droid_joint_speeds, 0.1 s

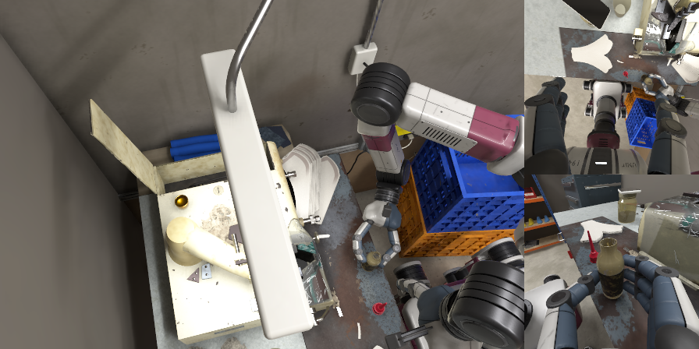R joints 116 35 -15 127 89 -76 -116, 386 -214 55, 48 82 -31, 86 -50 1, 30, tips 0 -25 145, 23 23 146, 0 23 147, -23 23 146. L joints 170 -1 45 91 -14 -73 137, 461 -13 398, 0 0 -100, 0 -100 0, 126, tips 0 76 145, 23 -74 147, 0 -74 147, -23 -74 147. Torso joints 163. Camera 725 9 1106, -11 -44 -89, -97 24 0

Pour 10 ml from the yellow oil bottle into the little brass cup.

[-0.12, 0.02, 0.09, -0.10, 0.00, 0.00, 0.01, 0.87, 0.000, 0.000, 0.000, 0.000, 0.000, 0.000, 0.000, 0.000, 0.000, 0.000, 0.000, 0.000, 0.00, 0.00, 0.00, 0.00, 0.00, 0.00, 0.00, 0.00, 0.000, 0.000, 0.000, 0.000, 0.000, 0.000, 0.000, 0.000, 0.000, 0.000, 0.000, 0.000, 0.000]
